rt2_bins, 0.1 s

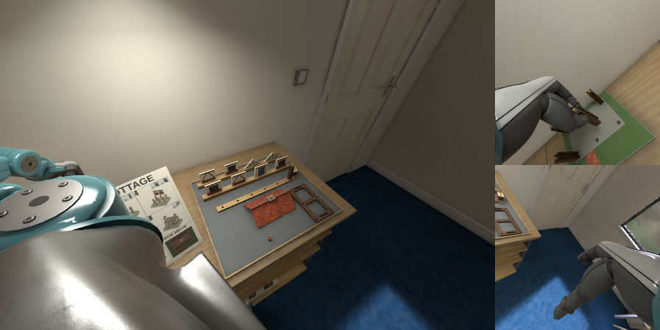R 428 -200 309, 0 0 -100, 100 0 0, 96, tips 15 -12 123, 21 106 124, 4 106 125. L 3 757 163, 0 -2 -100, -36 -93 2, 4, tips 15 -34 124, 16 -59 125, 6 -45 62. Base. Head 43 41. Camera 108 57 618, 55 51 -66, 68 -73 0

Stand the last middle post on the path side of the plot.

0 128 128 128 128 128 128 0 128 128 128 128 128 128 128 128 128 116 128 120 130 128 131 255 128 128 128 128 128 128 128 128 128 128 128 128 128 128
